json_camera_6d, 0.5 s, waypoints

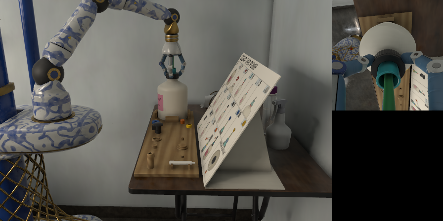R 28 -166 1442, 2 95 31, 78 18 -60, 50, tips 0 -33 145, 31 15 145, -27 16 144. Base. Camera 476, -1 -96 -29
{"arm": {"position": [0.028, -0.166, 1.442], "rotation": [0.623, -0.253, 0.741, 0.782, 0.176, -0.598], "gripper": 0.050, "thumb": [0.000, -0.033, 0.145], "index": [0.031, 0.015, 0.145], "middle": [-0.027, 0.016, 0.144]}, "base": [0.000, 0.000, 0.000]}

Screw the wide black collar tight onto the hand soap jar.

{"arm": {"position": [0.030, -0.165, 1.443], "rotation": [0.787, -0.205, 0.582, 0.616, 0.228, -0.754], "gripper": 0.035, "thumb": [0.000, -0.006, 0.134], "index": [-0.005, -0.003, 0.125], "middle": [0.004, -0.002, 0.126]}, "base": [0.000, 0.000, 0.000]}
